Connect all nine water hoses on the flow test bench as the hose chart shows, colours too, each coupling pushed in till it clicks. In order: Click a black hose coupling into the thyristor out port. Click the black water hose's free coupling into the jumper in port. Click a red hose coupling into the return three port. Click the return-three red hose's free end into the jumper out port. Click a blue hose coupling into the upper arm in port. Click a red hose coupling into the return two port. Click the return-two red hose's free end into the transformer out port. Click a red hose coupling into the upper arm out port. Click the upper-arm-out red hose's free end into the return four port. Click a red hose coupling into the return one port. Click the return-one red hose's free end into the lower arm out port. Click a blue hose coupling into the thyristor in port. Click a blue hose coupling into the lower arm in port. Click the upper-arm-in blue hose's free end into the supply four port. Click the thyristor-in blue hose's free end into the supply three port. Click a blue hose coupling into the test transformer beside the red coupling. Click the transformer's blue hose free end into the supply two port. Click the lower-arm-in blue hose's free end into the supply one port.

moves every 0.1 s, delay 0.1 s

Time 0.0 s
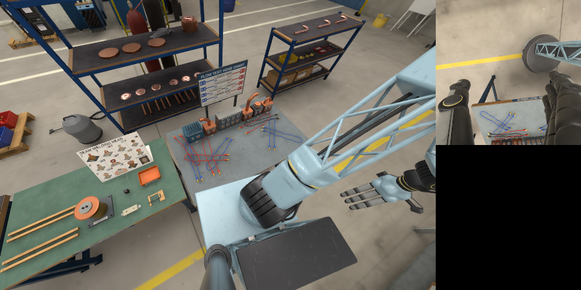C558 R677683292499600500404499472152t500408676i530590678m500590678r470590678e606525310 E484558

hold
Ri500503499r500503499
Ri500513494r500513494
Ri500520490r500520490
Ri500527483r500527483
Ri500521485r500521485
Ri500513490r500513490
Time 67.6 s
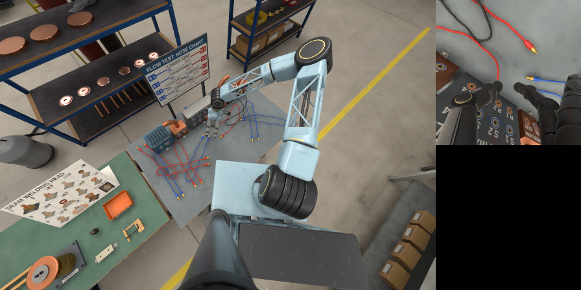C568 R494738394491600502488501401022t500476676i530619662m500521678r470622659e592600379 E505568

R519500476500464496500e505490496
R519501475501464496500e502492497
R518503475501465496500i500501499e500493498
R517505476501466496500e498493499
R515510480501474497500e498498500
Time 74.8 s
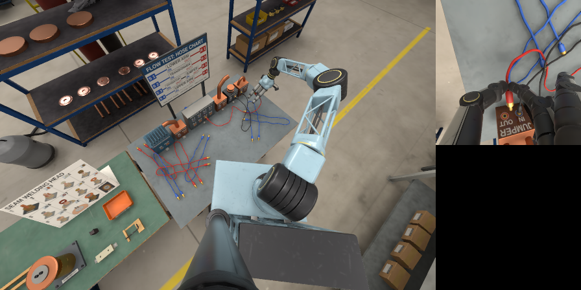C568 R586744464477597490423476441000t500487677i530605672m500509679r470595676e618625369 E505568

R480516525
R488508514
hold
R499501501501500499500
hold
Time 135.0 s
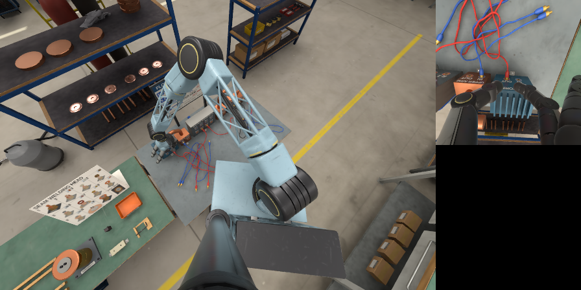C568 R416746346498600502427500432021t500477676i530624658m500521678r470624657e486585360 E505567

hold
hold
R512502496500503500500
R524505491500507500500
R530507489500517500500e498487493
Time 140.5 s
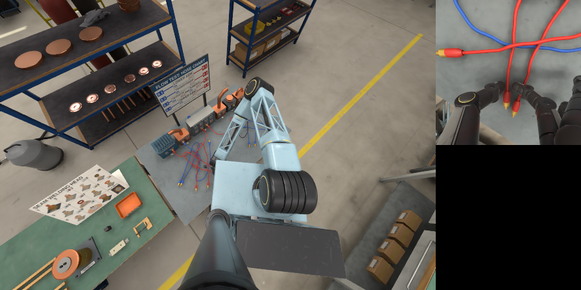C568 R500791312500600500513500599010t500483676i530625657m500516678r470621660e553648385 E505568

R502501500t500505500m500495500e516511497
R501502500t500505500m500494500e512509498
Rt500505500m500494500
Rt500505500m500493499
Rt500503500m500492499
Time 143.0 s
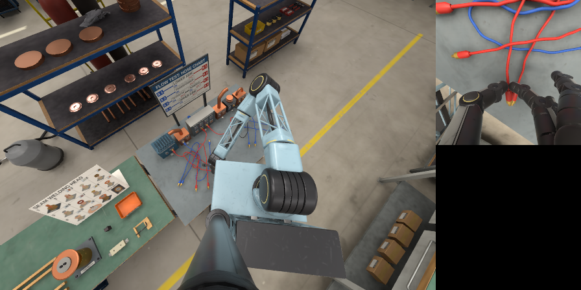C568 R499780312500600500513500599000t500488676i530594676m500511679r470594676e559644385 E505568

R488486514e491478503
R476486528
R465492540
R457497550500499500500
R456499552500496500500
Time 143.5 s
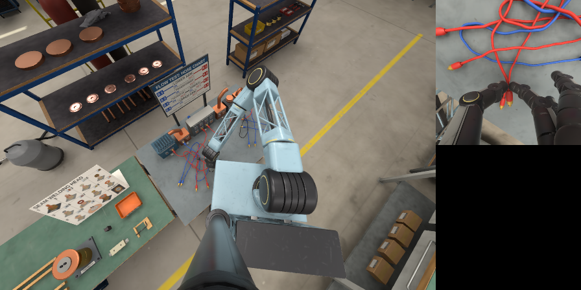C568 R488776325500600500513500599000t500488676i530595676m500511679r470594676e553634386 E505568

R465500541500484500500
R475500527500472499500
R483499518500465499500
R486499515501464499500
R488500514502464498500
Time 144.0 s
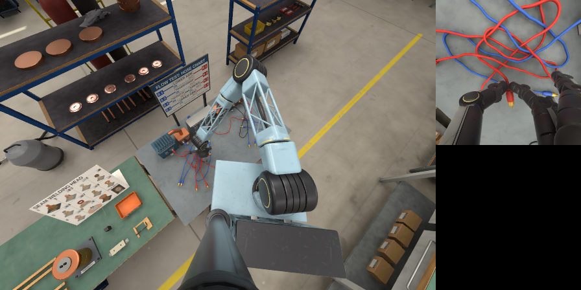C568 R474776342502600500473500596000t500488676i530595676m500511679r470595676e536620386 E505568

R487500514502464498500
R487501514501463498500
R488501514501463498500
R488501514502464498500
R488501513503464499500
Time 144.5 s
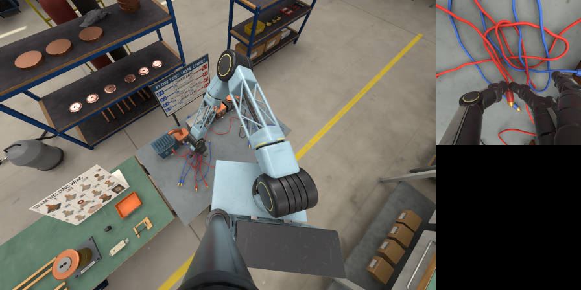C568 R467777350504600505416500554000t500488676i530595676m500511679r470595676e514609379 E505568

R488501513503464499500
R488501513502464500500
R488502514502464500500
R489502514503464500500
R489503513503464500500
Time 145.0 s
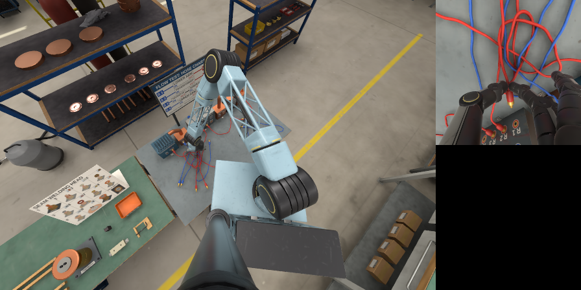C568 R460778357499599511400500492000t500488676i530595676m500510679r470595676e502604374 E505568

R489504513502464501500
R489504514502466501500
R489505515502470501500
R486508517502480501500
R485510517501490501500
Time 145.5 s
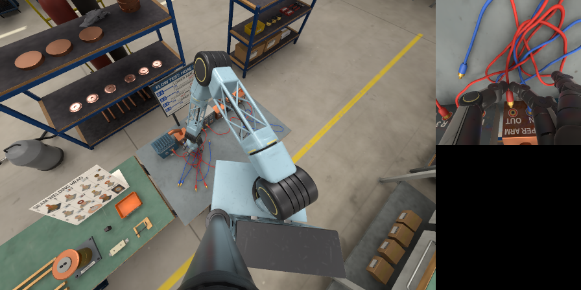C568 R455780363492599511418500443000t500488676i530595676m500510679r470595676e495602370 E505568

R490507512
hold
hold
R501499500501500500500
hold
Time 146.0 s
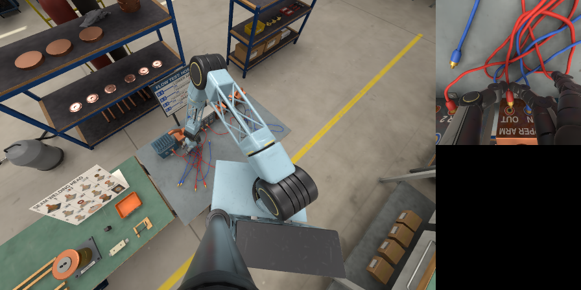C568 R452783367491599512421500439000t500488676i530595676m500510679r470595676e491604368 E505568

hold
hold
hold
R500500499
R501500499
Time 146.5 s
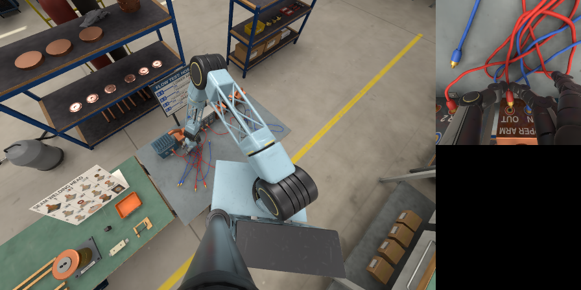C568 R452783367491599512421500439000t500488676i530595676m500510679r470595676e491604368 E505568

R501500499
hold
hold
hold
R502502501497499498500e474492482
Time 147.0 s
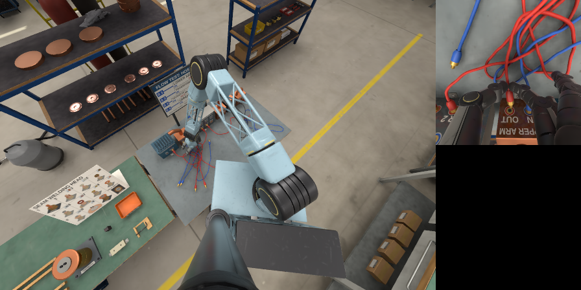C568 R452783367491599512421500439000t500488676i530595676m500510679r470595676e492604368 E505568

R499501505495499497500
R493501507496500498500e443490456
R493501506497500499500
R498499505498500498500e447500451
R497495506498500497500e455500454
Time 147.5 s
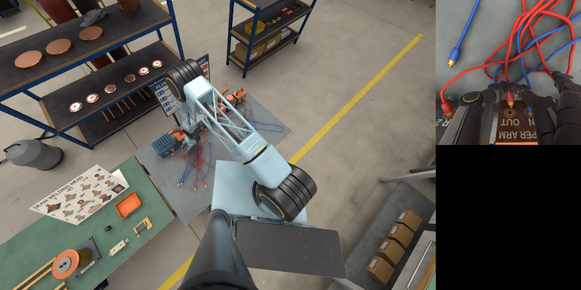C568 R451784369494600505421498439000t500488676i530595676m500510679r470595676e472601353 E505568

R495495505e469503467
R495498506e481504479
R496500507500500499500e488505487
R496500506e493506493
R495500505e495502494
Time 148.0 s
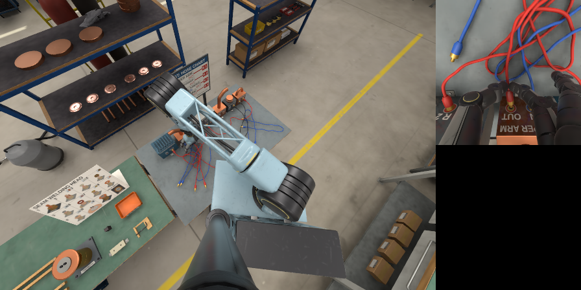C568 R448783372497600503421500439000t500488676i530595676m500510679r470595676e457602338 E505568

R497500504e496501495
Re498502498
hold
hold
R497499502
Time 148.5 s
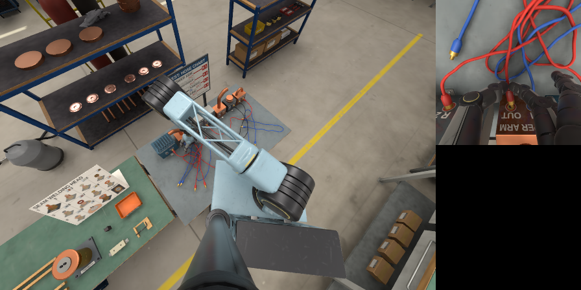C568 R448783373498600503421500439000t500488676i530595676m500510679r470595676e455603336 E505568

hold
hold
hold
R502499498
R505499494
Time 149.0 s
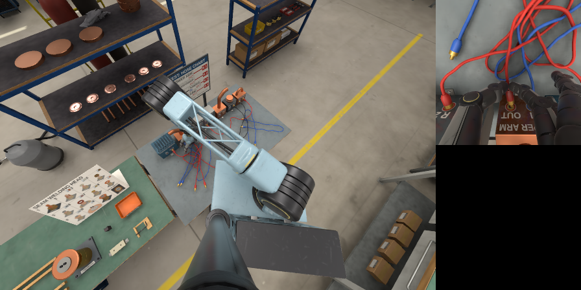C568 R448783373498600503421500439000t500488676i530595676m500510679r470595676e455603336 E505568

R505501495
R504502499
hold
R499500501
R498500502
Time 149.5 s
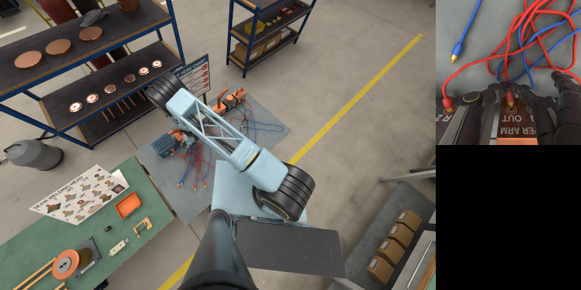C568 R450783371497600503421500439000t500488676i530595676m500510679r470595676e458602339 E505568

R496500504
R496500505
R496500505
R497499504
hold
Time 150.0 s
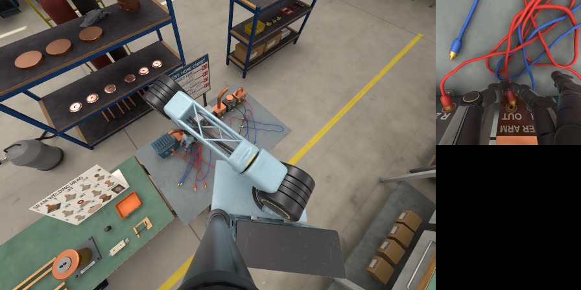C568 R449783373498600503421500439000t500488676i530595676m500510679r470595676e455604337 E505568

hold
hold
hold
R502499498
R505499495
R506498496
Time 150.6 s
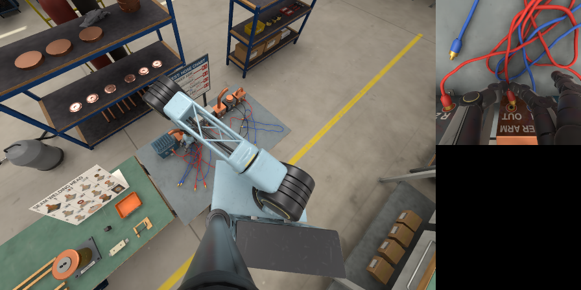C568 R449783373498600503421500439000t500488676i530595676m500510679r470595676e456603337 E505568

R506498500t500520491m500470484
R502498502m500469483
Rt500520490
R498500502t500521490m500468482
R497500504
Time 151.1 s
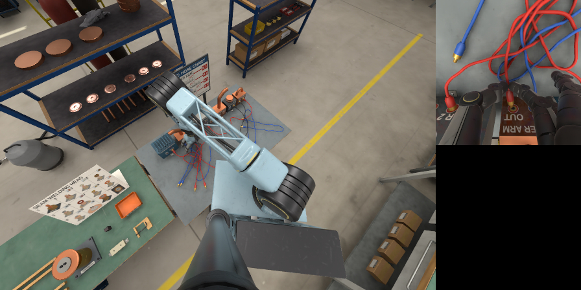C568 R451782372497600503421500439000t500488676i530595676m500511679r470595676e458602339 E505568

R496500505m500467481
R496500505t500522489m500466481
R497499504
hold
hold
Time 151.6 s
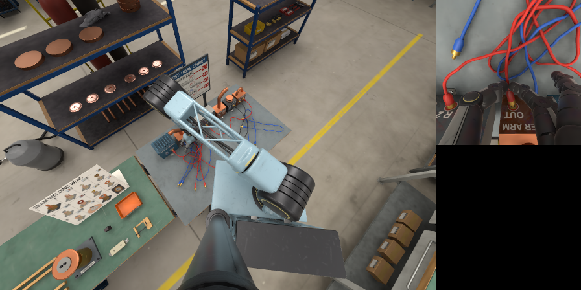C568 R449783374497600503421500439000t500488676i530595676m500510679r470595676e456603337 E505568

hold
hold
hold
R495499499501496501500m500466480
R492498498501493501500
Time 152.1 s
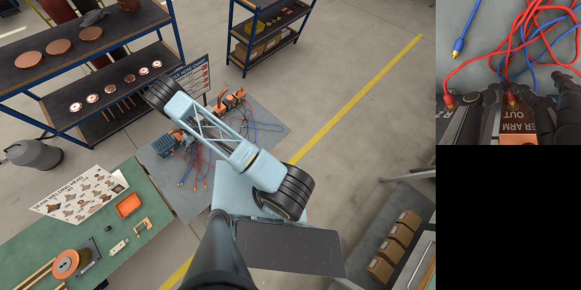C568 R449783374497600503421500439000t500488676i530595676m500511679r470595676e456603337 E505568

R491498499500494500500
R491498502500496500500
R490499505
R491499509
R492499511
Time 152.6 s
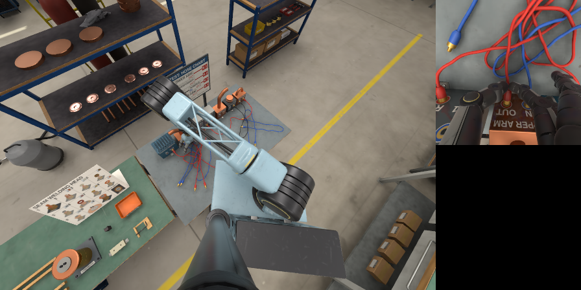C568 R446782374497600503426500433000t500488676i530595676m500511679r470595676e455603335 E505568

R490499512501499501500
R490499511
R494499507
R498498502
R502499498
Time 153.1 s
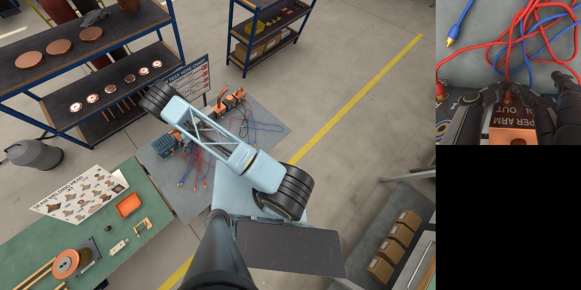C568 R444782375497600502427499432000t500488676i530595676m500511679r470595676e453605334 E505568

R502499498m500467481
Rm500466481
hold
R500499500500500500500m500466480
hold
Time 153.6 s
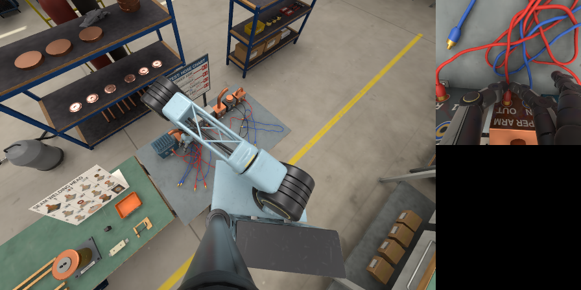C568 R445782374497600503427500432000t500488676i530595676m500511679r470595676e455603335 E505568

hold
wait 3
R500498500t500516492i500507497m500474486r500507497
R500497500t500501497i500517491m500493494r500520489
R501497499t500490499i500526483m500508498r500519489
R507495492500502500500t500489500i500522484m500510499r500516489
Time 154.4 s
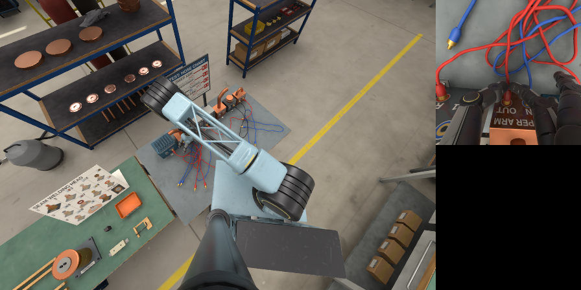C568 R446782374497600503427500432000t500488676i530602673m500511679r470603672e455603335 E505568

R515493483500506500500t500489501m500511501r500514489
R519492478500516500500t500495501i500506495m500506501
R520491478499526499500t500498500m500502500e511484508
R519490479499533499500e509484505
R519490479499535499500e511484507
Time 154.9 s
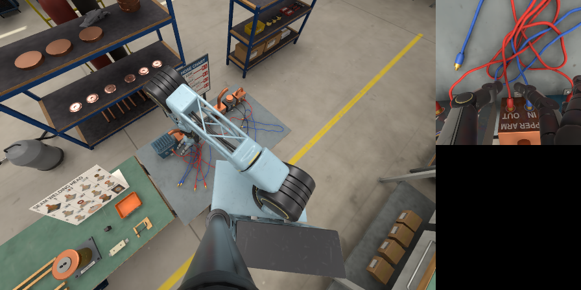C568 R453778365498600504411500454021t500477676i530625657m500521678r470624657e461594340 E505568

R517491482499531500500e517488515
R516494485499526500500e527490525
R514495486499524500500e533493530
R516494484499527500500e535495530
R518492483499530500500e539496531
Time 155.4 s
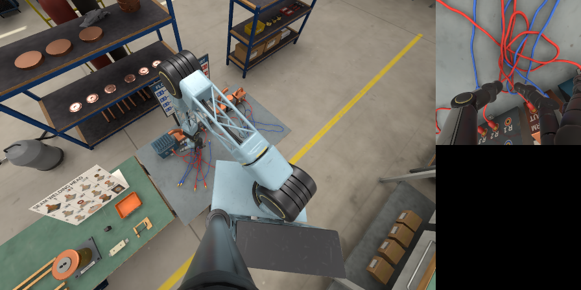C568 R461774357500600503400500505021t500477676i530625657m500521678r470624657e476589353 E505568

R521492482499533500500
R523492482498536500500
R524493482498537500500
R525493482499537500500
R527495484499537501500
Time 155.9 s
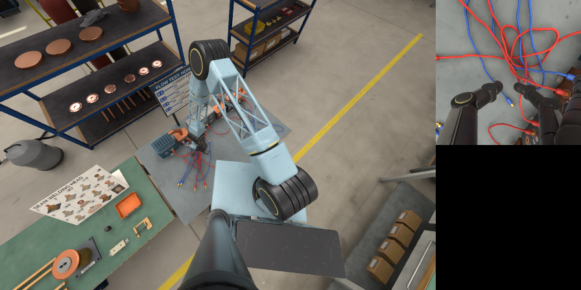C568 R470770348502600502418501557021t500477676i530625657m500521678r470624657e496590367 E505568

R529496488499537501500e555513526
R529501493499537501500
R526507499500536500500
R517513507500537500500
R504517516499537501500
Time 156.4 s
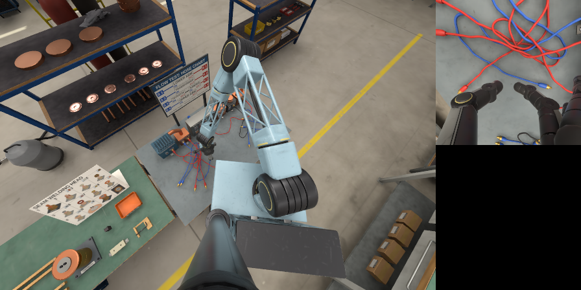C568 R484770344501600500470500596021t500477676i530625657m500521678r470624657e524599381 E505568

R492519520499536501500e526529509
R487518520500533501500e517527506
R484516519501524501500e506524503
R484516519501513500500e500519502
R487512514500505500500e494513500
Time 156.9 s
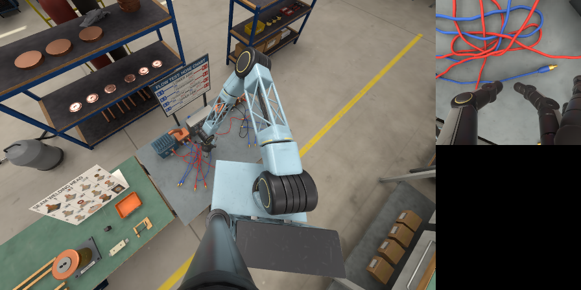C568 R481778353500600499529501596021t500477676i530625657m500521678r470624657e537613385 E505568

Re497504500
hold
hold
R500501500
R498510500
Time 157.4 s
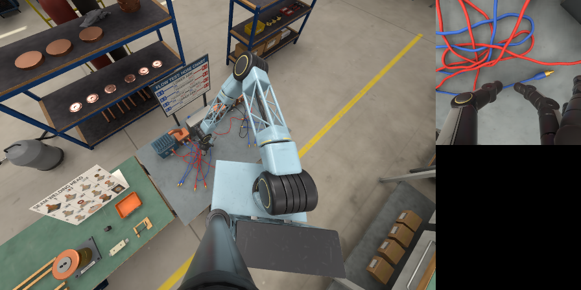C568 R478781356500600499533501594021t500477676i530625657m500521678r470624657e535616385 E505568

R498519499501500501500
R499524498
R501522499
R509513500501500500500
R519505499
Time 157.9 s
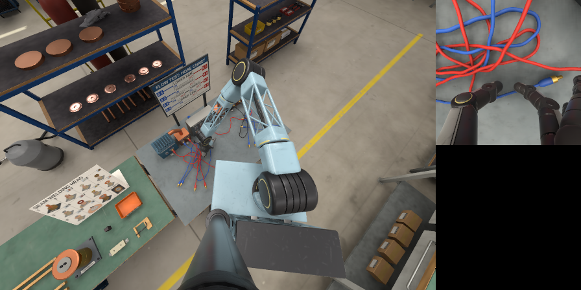C568 R477791356500600500533500594021t500477676i530625657m500521678r470624657e535625385 E505568

R527500499
R530500498
R531500497
R531500494
R531500492
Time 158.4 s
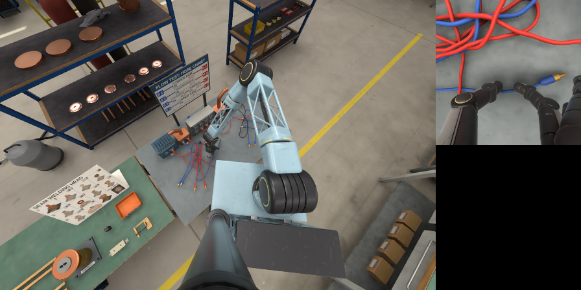C568 R490791355500600500533500594021t500477676i530625657m500521678r470624657e545625386 E505568

R529500491e525501502
R525500491e520501500
R520499493e515499501
R510490495
R503482497500501500500
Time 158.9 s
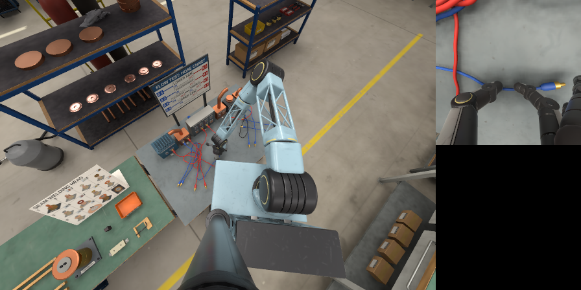C568 R504791351499600500533500594021t500477676i530625657m500521678r470624657e558625387 E505568

R504482484500502500500e516496499
R511489469e534517497
R516494458500502500500e549535494
R518498456500503500500e560549488
R517501455e560555483
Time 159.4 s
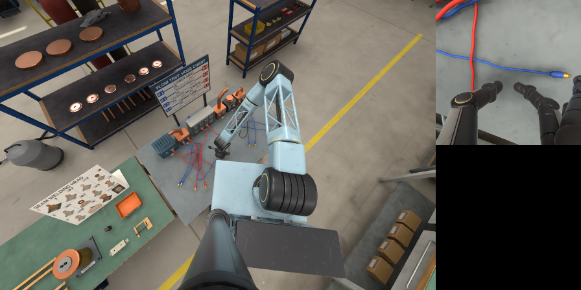C568 R508785340499600501536499593021t500477676i530625657m500521678r470625657e570629386 E505567

R516501456500502500500e556554479
R516501457500502500500e547550477
R515501459500503500500e543548474
R512501467e531537478
R508501475e523530481
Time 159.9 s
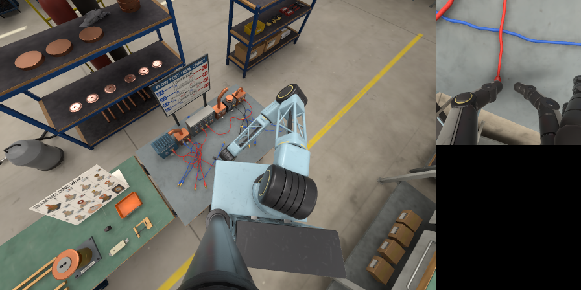C568 R516784316499600501540500592021t500477676i530625657m500521678r470625657e600658373 E505568

R504501487e513517489
R502501495
hold
hold
R500500500500501500500
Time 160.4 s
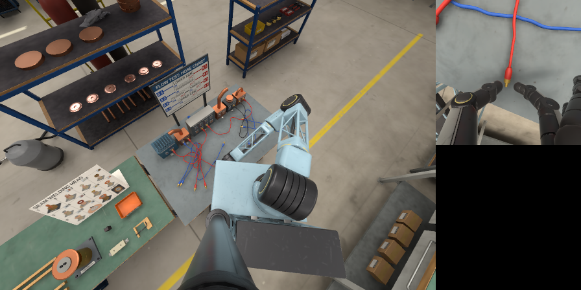C568 R518785312499600501540500591021t500477676i530625657m500521678r470625657e603663370 E505568

hold
R495500502499502500500t500503500m500497500
R486501508499505499500t500502499m500497499
R479505512499507499500t500509497i500496504m500488496r500495504
R477509513500507500500t500502500i500501500m500499500r500501500
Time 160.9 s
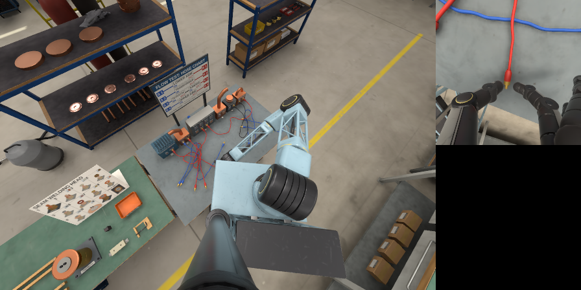C568 R514785314500600500545500589017t500478675i530624657m500519677r470624657e601665370 E505568

R482513510500505500500t500503499i500499501m500496499r500500501
R490516506t500509497i500497503m500486495r500495504
R496514502500501500500t500499501i500501499m500500501r500500499
Rt500505499i500500499m500493498r500499501
R500501500t500495502i500503497m500510504r500509492
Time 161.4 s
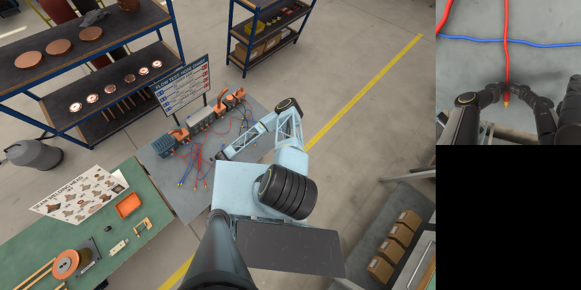C568 R508792317500600499551500586001t500485674i530622659m500509675r470618663e598670369 E505568

Rt500495502m500511504r500507493
Rm500513505r500504496
Rm500506502r500503497
Rt500496502r500503497
hold
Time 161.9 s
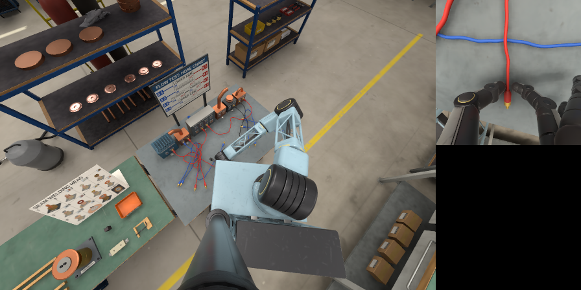C568 R508791317500600500551500586012t500482675i530624657m500517678r470621660e598670369 E505568

Rt500499501m500500501
R501501499t500504500m500496500
R502500499m500495500
R502501499t500505500m500495500
R501502500t500504500m500495500
Rt500504500m500495500
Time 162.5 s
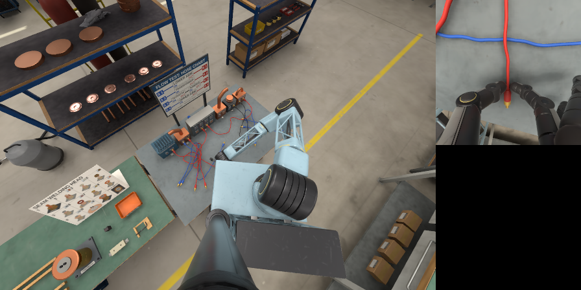C568 R509791317500600500551500586004t500485676i530624657m500513678r470621661e598670369 E505568

R501502500t500504500m500495500
Rt500505500m500494500
Rt500501500m500497499
Rt500509496i500498502m500486494r500503498
Rt500517492i500493506m500474487r500499501
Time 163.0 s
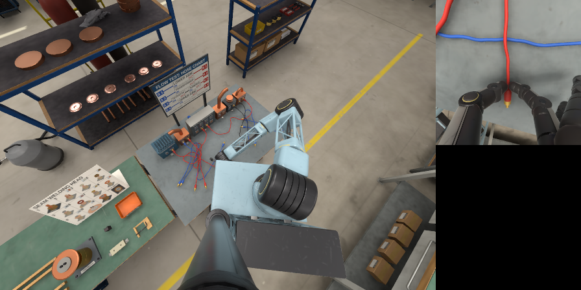C568 R509791317500600500551500586001t500486677i530624657m500511679r470621661e598670369 E505568

Rt500522489m500466481r500495504
R500501499i500492506r500492506
R499495500i500492506r500492506
R498488501i500492506r500492506
R497482502i500492505r500492505
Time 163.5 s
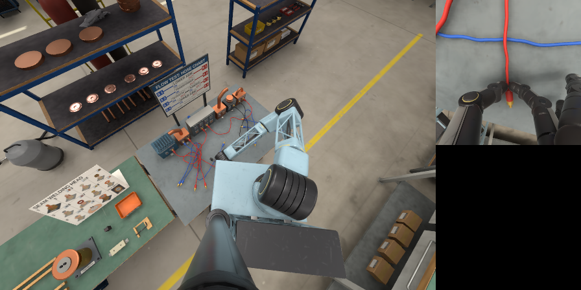C568 R509790317500600500551500586000t500487676i530613666m500510679r470613666e598669370 E505568

R497480502i500492505r500493505
R497481501i500492505
R498483501i500492505r500496502
R498490501t500520491i500493503m500470484r500501499
Rt500517492i500496502m500474486r500501499
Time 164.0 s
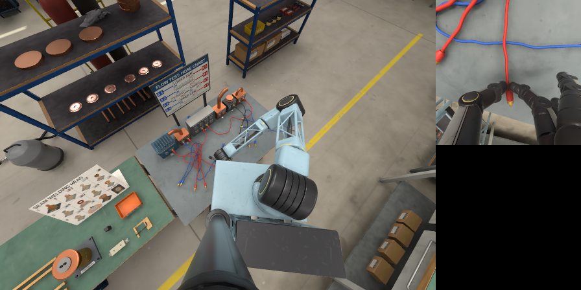C568 R507781318500600500551500586000t500487676i530601674m500510679r470604673e598664372 E505568

Rt500516493i500497501m500475488r500497501
Rt500512495i500496502m500481491
Rr500495502
Rr500495502
Rt500513495i500499500m500480491r500495502
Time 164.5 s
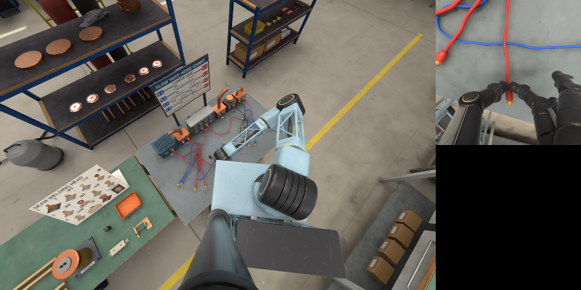C568 R507781318500600500551500586000t500487676i530595676m500511679r470601674e598664372 E505568

R500499501t500514494m500479490r500495502
R499498511m500478490
R498495523m500477489
R496493538t500516493m500476488
R494491548500499500500m500475488
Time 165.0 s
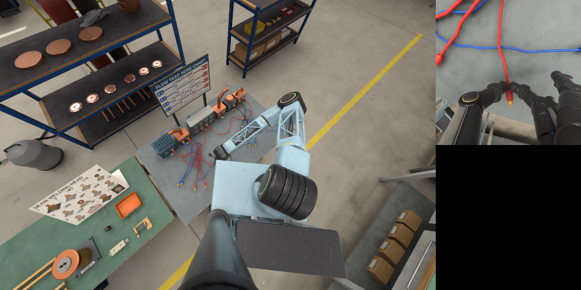C568 R506779327500600500551500586000t500487676i530594676m500510679r470594676e599659373 E505568

R494491550501489500500t500517492m500473486
R495492546501478500500t500518491m500472485
R496493538502470499500t500520490m500469483
R497494533503466499500t500522489m500467481
R498495530503465499500
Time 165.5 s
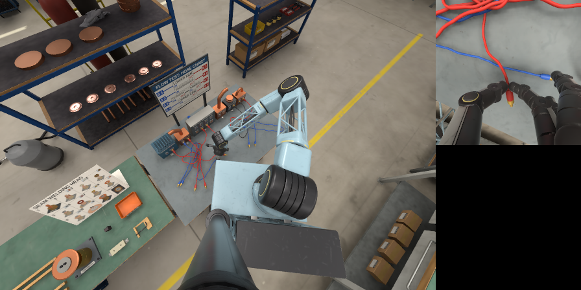C568 R504776347501600502520498598000t500487676i530594676m500510679r470594676e593642379 E505568

R499496530503465500500
R499497530503464500500
R500497530503464500500
R501497530504465501500
R502498530503465502500
